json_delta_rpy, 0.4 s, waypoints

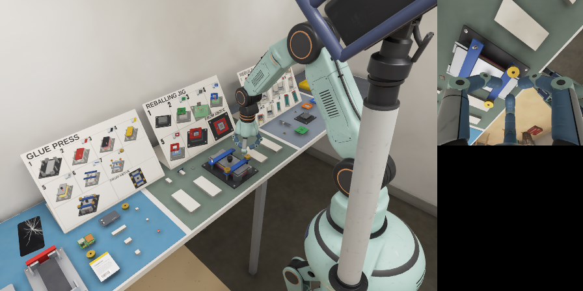R 427 -114 101, 0 0 -100, -100 6 0, 29, tips 0 -23 132, 20 11 132, -19 11 132. Base. Camera -98 700 839, 51 -62 -59, -78 -63 -1

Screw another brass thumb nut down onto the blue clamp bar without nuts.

{"arm": {"position": {"x": 1.2, "y": 1.2, "z": 0.1}, "rotation": {"roll": -0.1, "pitch": 0.1, "yaw": 0.0}, "thumb": {"thumb_x": 0.0, "thumb_y": -0.1, "thumb_z": -0.1}, "index": {"index_x": 0.1, "index_y": 0.0, "index_z": -0.1}, "middle": {"middle_x": -0.2, "middle_y": 0.0, "middle_z": -0.1}}, "base": {"forward": 17.9, "left": 49.2, "turn_left": 0.0}}
